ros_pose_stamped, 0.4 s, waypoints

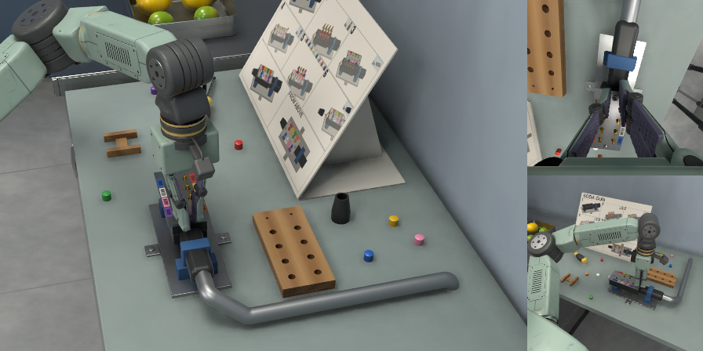R 657 -95 88, 0 0 -100, -98 -18 0, 13. Camera 521 -1103 905, 19 78 -60, 97 -24 0
pose: {position: {x: 0.6572, y: -0.0950, z: 0.0876}, orientation: {x: -0.769, y: 0.639, z: 0.000, w: 0.001}}
gripper: {position: 0.0126}

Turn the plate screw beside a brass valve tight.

pose: {position: {x: 0.6621, y: -0.0908, z: 0.0886}, orientation: {x: -0.978, y: 0.211, z: 0.001, w: 0.002}}
gripper: {position: 0.0120}
